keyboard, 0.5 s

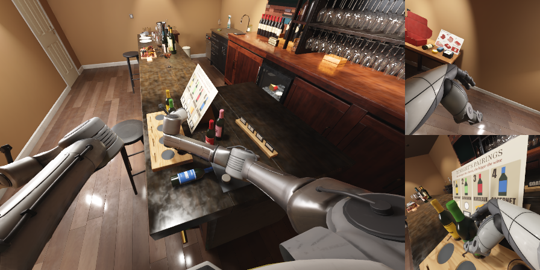R -167 521 712, -55 55 63, 76 1 65, 43, tips 14 20 134, 26 80 136, 7 80 135, -11 46 60. L -771 513 324, -55 54 64, 75 -1 66, 66, tips 12 -10 134, 25 -91 136, 6 -92 135, -11 -43 71. Base. Head -18 44. Camera 634, 0 69 72, 100 0 0

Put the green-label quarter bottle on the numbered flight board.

R> z19 thumb -2 -11 0 index 0 12 0 middle 0 12 0 ring 0 -1 5 L> x1
